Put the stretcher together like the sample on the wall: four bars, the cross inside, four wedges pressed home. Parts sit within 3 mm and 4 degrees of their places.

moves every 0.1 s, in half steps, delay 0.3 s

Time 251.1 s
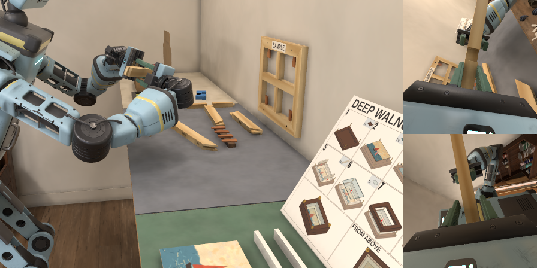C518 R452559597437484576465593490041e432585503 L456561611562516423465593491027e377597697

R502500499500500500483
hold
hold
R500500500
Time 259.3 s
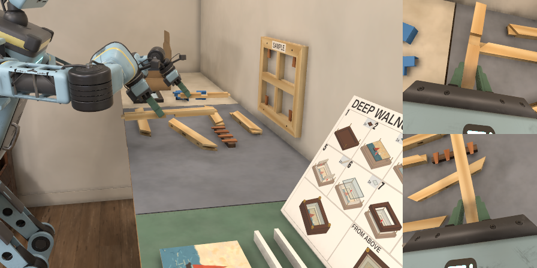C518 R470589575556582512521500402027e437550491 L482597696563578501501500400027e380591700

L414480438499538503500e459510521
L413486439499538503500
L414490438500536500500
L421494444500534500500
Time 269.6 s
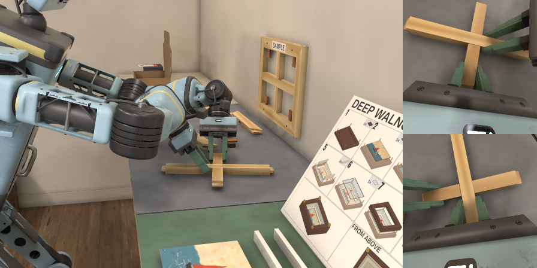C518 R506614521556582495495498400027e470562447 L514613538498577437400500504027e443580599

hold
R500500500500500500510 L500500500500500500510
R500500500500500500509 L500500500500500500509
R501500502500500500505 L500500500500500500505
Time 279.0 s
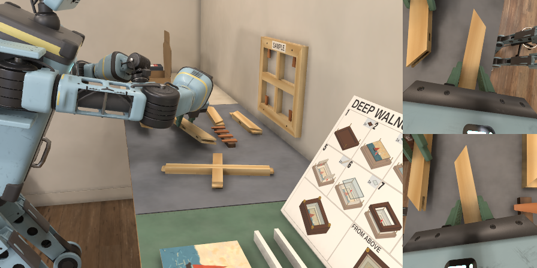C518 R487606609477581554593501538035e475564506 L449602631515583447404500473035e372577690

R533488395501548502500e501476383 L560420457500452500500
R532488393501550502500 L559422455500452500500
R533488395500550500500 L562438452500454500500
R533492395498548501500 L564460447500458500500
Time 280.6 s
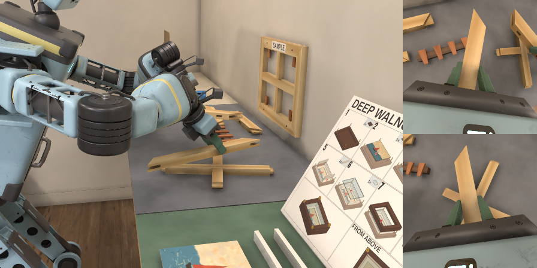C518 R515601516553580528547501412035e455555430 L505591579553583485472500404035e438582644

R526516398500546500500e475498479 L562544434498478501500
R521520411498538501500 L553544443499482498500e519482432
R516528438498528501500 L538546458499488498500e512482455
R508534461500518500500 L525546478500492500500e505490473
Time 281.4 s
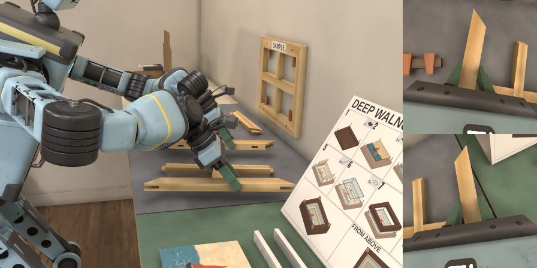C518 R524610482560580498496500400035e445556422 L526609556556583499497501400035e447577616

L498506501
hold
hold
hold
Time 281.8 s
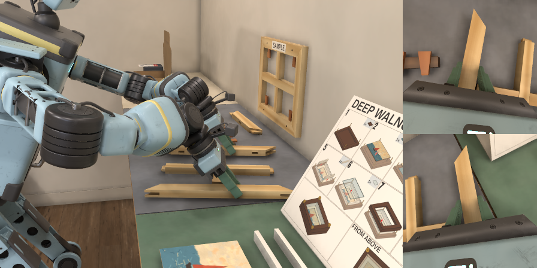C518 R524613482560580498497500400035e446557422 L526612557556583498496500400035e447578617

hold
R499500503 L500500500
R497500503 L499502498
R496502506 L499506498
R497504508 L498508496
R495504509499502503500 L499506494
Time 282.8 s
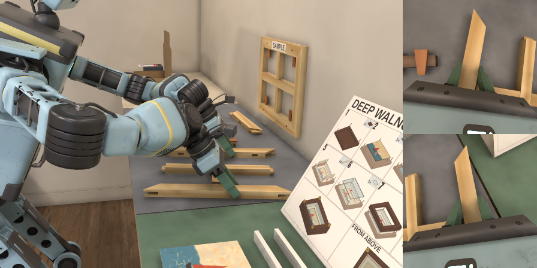C518 R523614484559581497496500400035e447557423 L526613556556583498496500400035e447578615

R501500511 L499502489
R501500511 L499504489
R501500511 L499502489
R501500511
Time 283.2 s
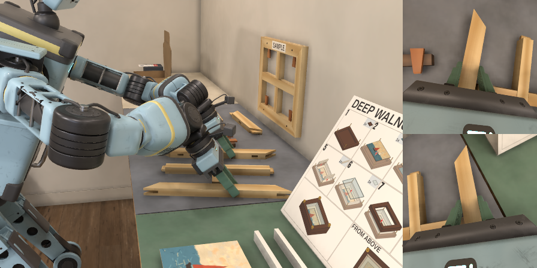C518 R523614487559581497496500400035e449558425 L526613553556583498496500400035e447578614

R501500511 L500502496
hold
R501500506
hold
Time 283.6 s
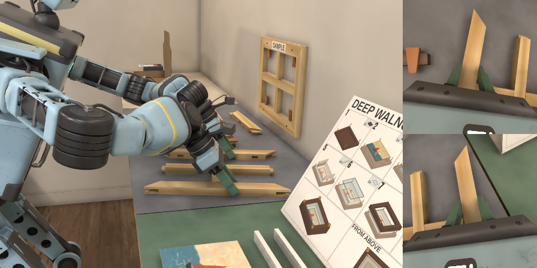C518 R523614489559581497496500400035e450559426 L526613552556583498496500400035e447578612

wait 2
R500500504
hold
R499500503500500500510 L499502498499498503510
L500502500
R500500500500500500507 L501500502500500500506
R501498497
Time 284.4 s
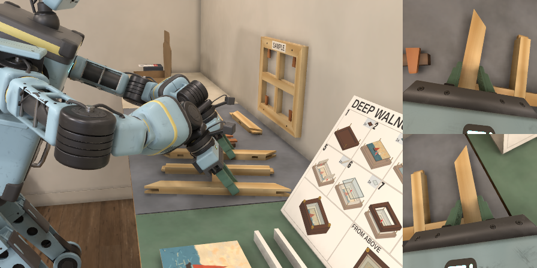C518 R523614489559580497496499400035e450559426 L526613552556583498496500400035e447578612

R497494497 L496494502
R493490499 L494488501
R487480501 L489478501
R483466501 L486466502
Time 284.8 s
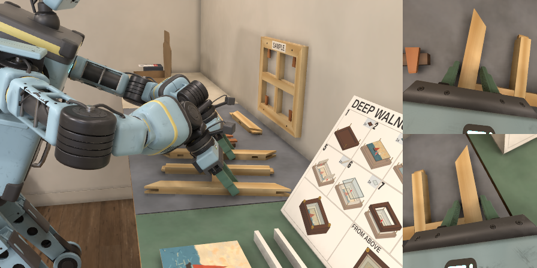C518 R523614489559580497496499400048e450559426 L526614552556583498496500400048e447578613

R480456500500500500503 L484456503500498500503
R482454499 L483452501
R487460500 L487458500
R489472501 L491470500
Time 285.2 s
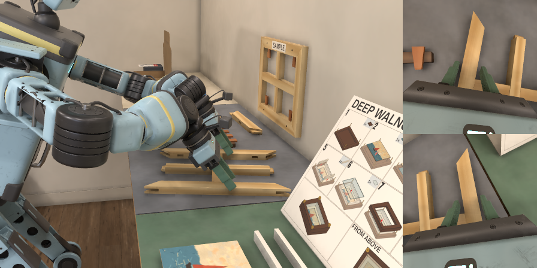C518 R520608489559580497496500400048e448556424 L523608552556583498496500400048e448576615

R495482502 L496482500
hold
hold
hold
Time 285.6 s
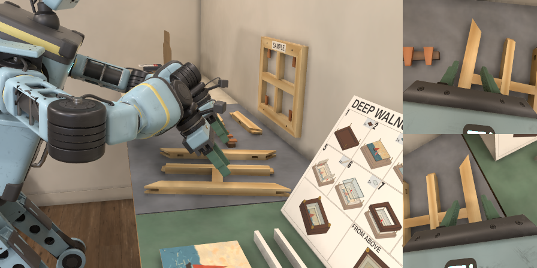C518 R517600490559580497496500400051e448554423 L520599552556583498497500400051e449573616

B501501500
B502505500
B505511500
R501500502 B508517500
B511521499
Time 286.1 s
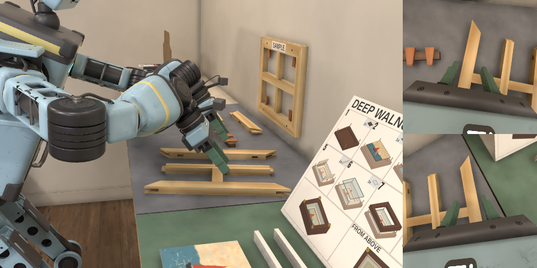C518 R517600490559580497496500400051e448554424 L520599552556583498497500400051e449573616

R501500502 B513526499
B515530500
B516532500
B517534499
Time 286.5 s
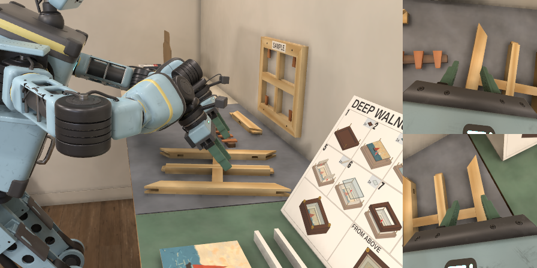C518 R519600498559580497496500400051e450554434 L523599561556583498497500400051e452573626

B517535499
B518535499
B517535499
B516533499
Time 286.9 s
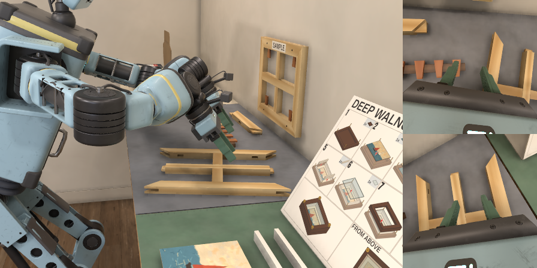C518 R524600516559580497495500400051e454554450 L527599578556583498497500400051e456573642

B515530500
B514527500
B511523500
L500500500 B509518499
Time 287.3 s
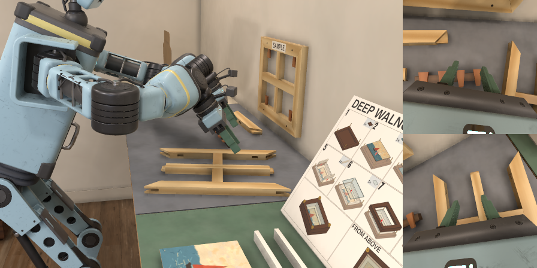C518 R527600530559580497495499400051e458554465 L531599592556583498497499400051e460573657

B506513500
B504507500
hold
hold
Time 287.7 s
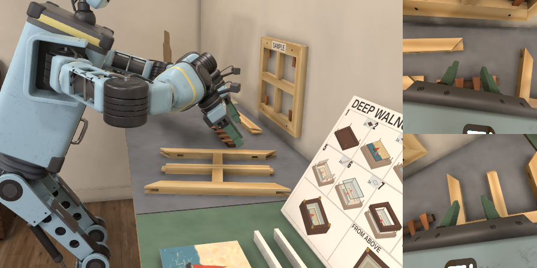C518 R530600540559580497495499400051e460554474 L534599603556583498496499400051e463573667

hold
hold
hold
hold
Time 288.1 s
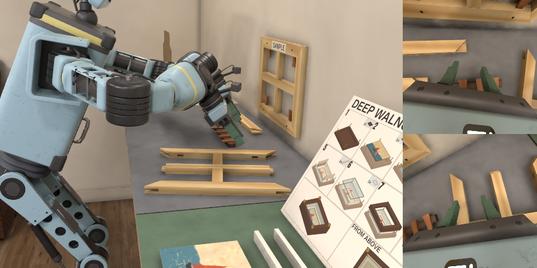C518 R530600540559580497495500400051e461554475 L534599603556583498496500400051e463573667

hold
L497498508500506500500
L494494520500514500500
L491492537500524500500
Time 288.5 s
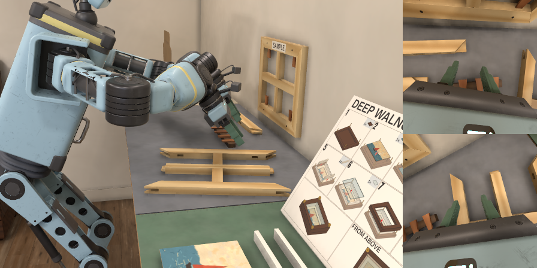C518 R530600541559580497495500400051e461554475 L534599603556583498496500400051e463573667

L487488552500534500500
L482484566499542498500
L477482574500548500503
L476482577500550500500
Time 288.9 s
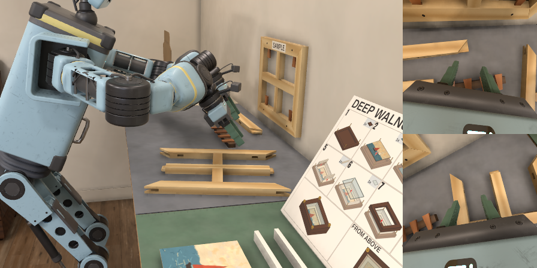C518 R530600541559580497495500400051e461554475 L533598609555583490483500402051e461574679

L476484577500550500500
L476488577500552500500
L474492578500552500500
L474498578498552501500
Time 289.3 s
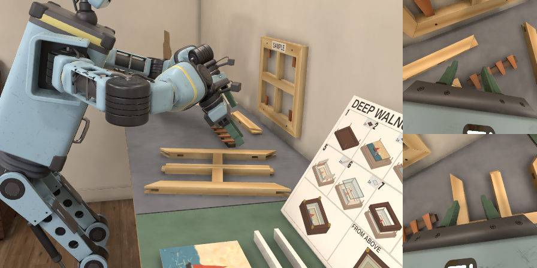C518 R530600541559580497495500400051e461554475 L527594625549583471449500414054e454574700

L474504578498552501500
L472508579500550500500
L472510579500550500500
L476514568500548500500
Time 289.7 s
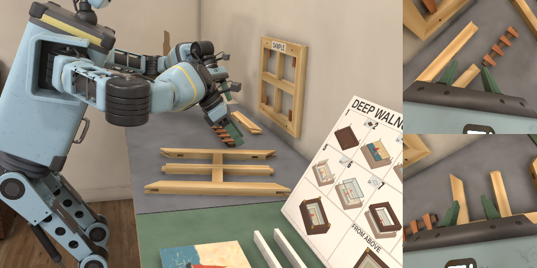C518 R530600541559580497495500400051e461554475 L522592643534582454420500440054e445573714

L479520556500542500500
L486530531500530500500
L493536508500520500500
L498538490
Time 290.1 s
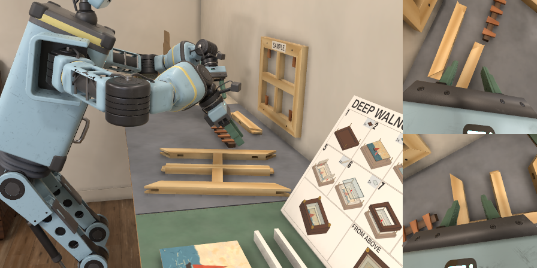C518 R530600541559580497495500400051e461554475 L516595658515582445404500473054e440573719

L502534481502504499500
L501524484
L500512491500500500500
L501504497
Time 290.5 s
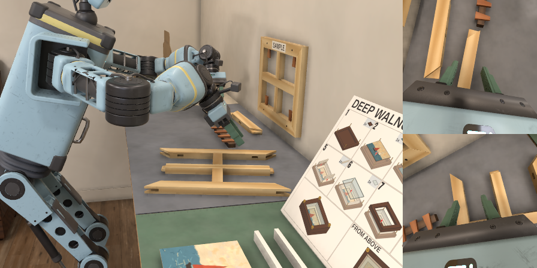C518 R530600541559580497495500400051e461554475 L514602660508582443401500485054e440576718

hold
hold
hold
hold
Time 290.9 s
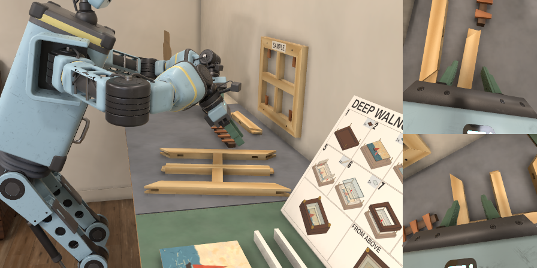C518 R530600541559580497495500400051e461554475 L515605658508582443401500486054e440577717

L501504497
L504510494
L505520487500498500500
L505526482
L503528483
L502524486499500498500
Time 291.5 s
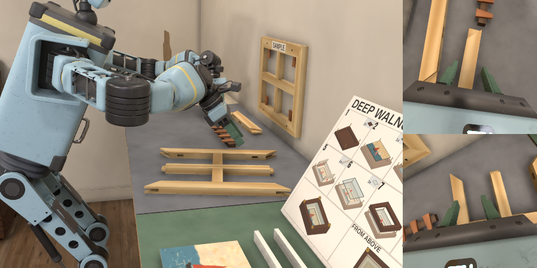C518 R530600541559580497495500400051e461554475 L515607656509582443401500485054e441578716

L501518488
L501510493
L501504497
hold
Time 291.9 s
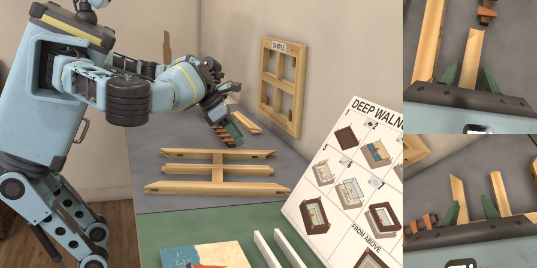C518 R530600541559580497495500400051e461554475 L516613653509582443401501485054e441581714

L500500500500500500485
hold
hold
hold
L500500500500500500484
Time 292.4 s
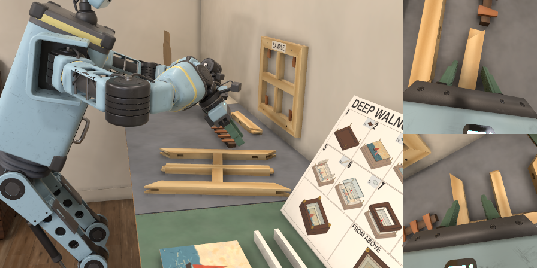C518 R530600541559580497495500400051e461554475 L516613653509582443401501485047e441581714

hold
hold
hold
hold
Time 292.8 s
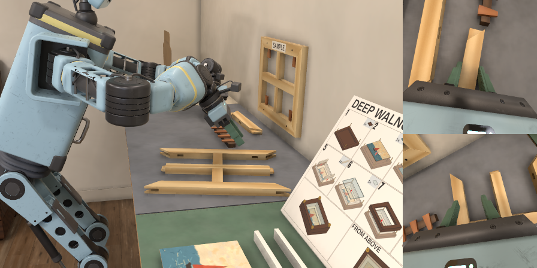C518 R530600541559580497495500400051e461554475 L516613653509582443401501485035e441581714

hold
R501498513 L500492500
R502494528499498498505 L498482501
R504490551501494497500 L498466501
R505488573501494497505 L494456501
R505484592500492496500 L486454502
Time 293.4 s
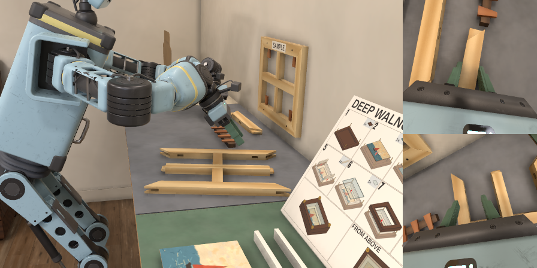C518 R531599544560580497496499400055e463555477 L516611653509582443401501485035e441580714

R505482603500492496505e561500571 L477460504
R507480607500492496500e560496578 L466466502500498500500
R507480607500490496504e555498581 L460472503
R505484608500490496500e549500583 L458476504
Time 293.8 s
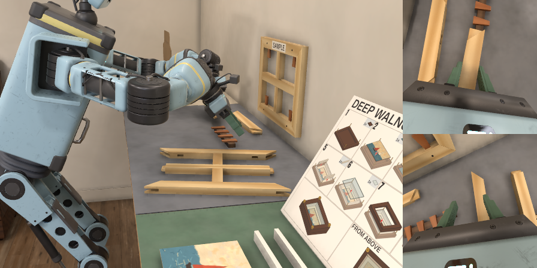C518 R532596563562579501501500400065e474556489 L513602653509582443401501485035e441577717

R505486608499490494500e543498584 L456476505501498502500
R505492608500490496500e536500589 L456476505
R507498607502492495500e530504590 L455478503
R506504605502492495500e524506590 L455484503498500501500
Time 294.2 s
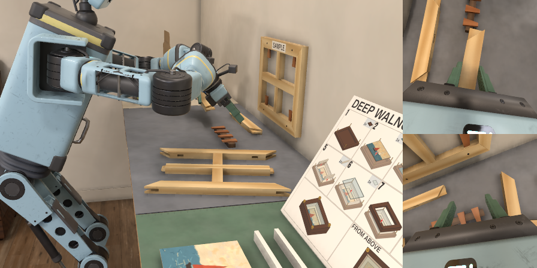C518 R533592586565576505509500400069e485555508 L504596654510582444401501483035e436576722

R504508606502490495500e517508591 L453486504498498501500
R505508608502490495500e512504589 L452486505
R507510607500490496500 L452488505500498500500
R510512599500492496500 L456490505
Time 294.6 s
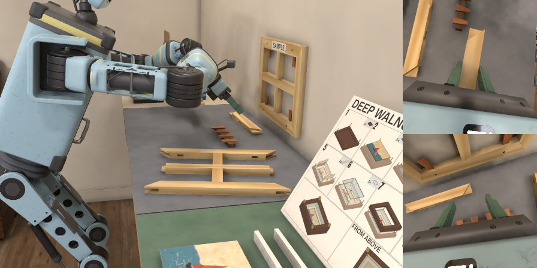C518 R535593610567574510515500401069e491556528 L494592654511582443402500482035e429575728

R513516591502492495500 L464492503
R524524571503494497500 L475494503501500502500
R531532549502496499500 L483494501
R534534526
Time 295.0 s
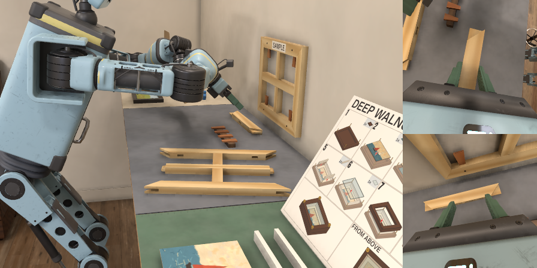C518 R537596632568571515522500402069e491558547 L484590655512582444402501481035e423574732

R529530511
R521522503
R512510501 L500500500
R504502500
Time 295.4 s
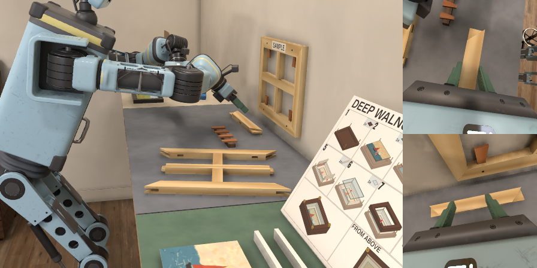C518 R543603640568571516523500403069e489561555 L482589655511582444402500481035e422573733

hold
hold
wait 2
R504506500499500498500
R510510502
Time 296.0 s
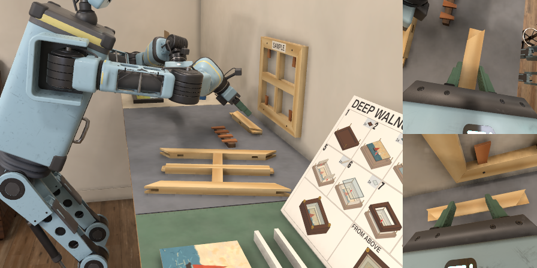C518 R545604640568571517523500403069e489562556 L482589655511582444402500481035e422573733

R517518503
R522522505
R525526506499500498500
R525526506
R521524503
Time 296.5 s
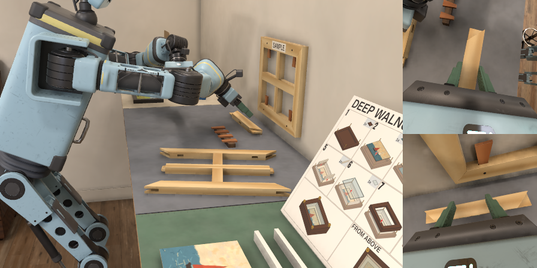C518 R548607640569571516523500403069e488563558 L482589655511582444402500481035e422573733

R517518503
R508512503
R496506500
R483502497500502500500
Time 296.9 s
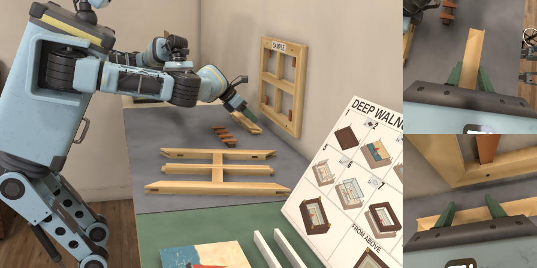C518 R553612641569570516523499403069e487566561 L482589655511582444402500481035e422573733

R473502495
R469502494
R467502495
R467502495500502500500
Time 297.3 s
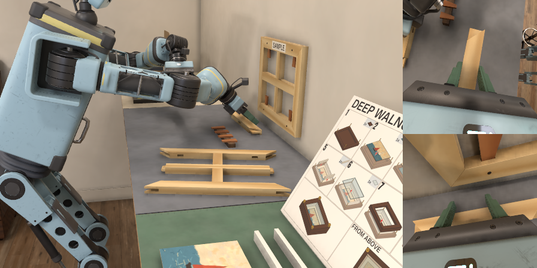C518 R551613641570570515523499403069e487566560 L482589655511582444402500481035e422573733

R470502496
R477500497
R486500498499502503500e501496497
R493500499e502492499
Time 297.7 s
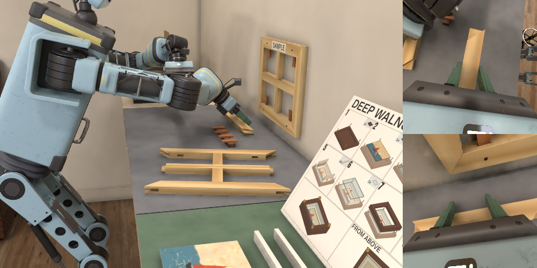C518 R544613640570570515522499402069e488567557 L482589655511582444402500481035e422573733

R497500499500500500500
hold
hold
R500494500
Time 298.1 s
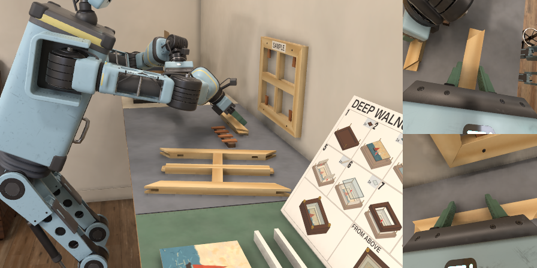C518 R541613640569570514521499402069e488566557 L482589655511582444402500481035e422573733

R500484500
R500468500500498500500
R498460501500494500500
R497460499498484501500
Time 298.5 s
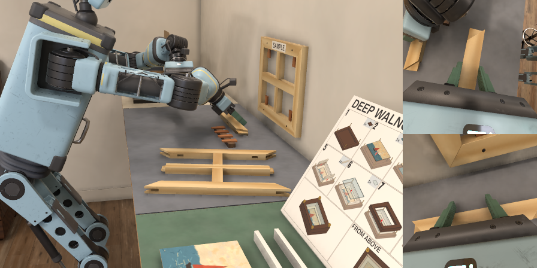C518 R541613640570570514521499402069e488566556 L482589655511582444402500481035e422573733

R497466499499472503495
R495474498499460503500
R493482499499452503496
R490488498497450503500
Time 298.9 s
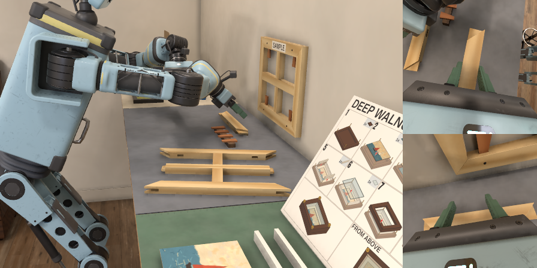C518 R540605640568571520530499405067e490561552 L482589655511582444402500481035e422573733

R490488498497448503496
R490488498497448503500e502480455
R489490496497448503500
R489490494497448503500
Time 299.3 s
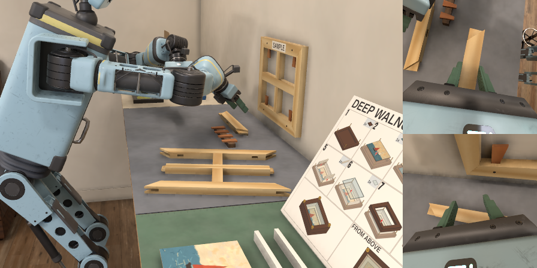C518 R539601639555573541561498421055e491559541 L482589655511582444402500481035e422573733

R490490493496448502500
R490490493496446502500
R488492492496446502500
R488494492496448500500
